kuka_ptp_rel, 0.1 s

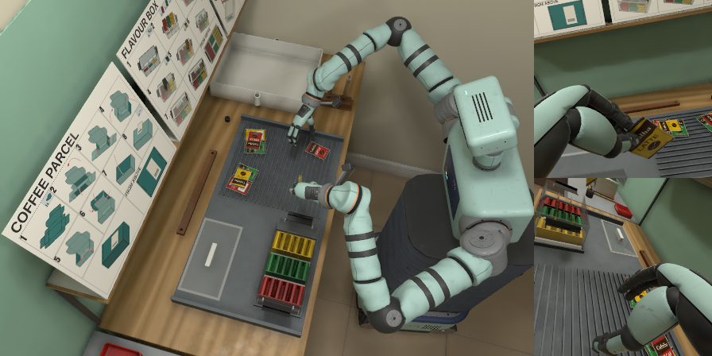R joints 113 79 -103 100 141 -41 0, 564 -191 165, -16 24 -96, 77 64 3, 59, tips 13 3 105, 18 75 105, 4 75 105. L joints 80 54 -34 114 85 -92 113, 577 67 284, 12 -58 -80, -99 -11 -8, 0, tips 13 -31 104, 18 -43 105, 4 -44 105. Torso joints 154. Base. Camera 655 699 1343, 1 -52 -85, -100 -7 2

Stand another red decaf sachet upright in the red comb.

R: PTP_REL {A1 -1.62, A2 0.70, A3 0.40, A4 0.91, A5 0.53, A6 -1.35, A7 -6.75}
R: GRIP(58.4)
L: PTP_REL {A1 -1.37, A2 1.57, A3 -0.36, A4 -0.84, A5 1.71, A6 -0.38, A7 -6.85}
